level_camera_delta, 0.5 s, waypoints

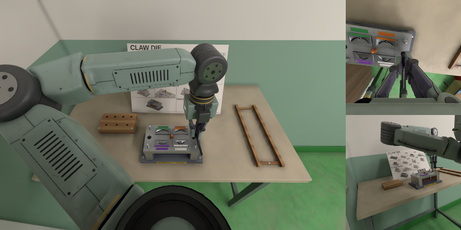R 76 422 291, 1 100 -5, 99 0 13, 5. Base. Head 0 49. Camera 544, 0 76 66, 100 0 0

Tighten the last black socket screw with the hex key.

R500504498504500500495 B500500500
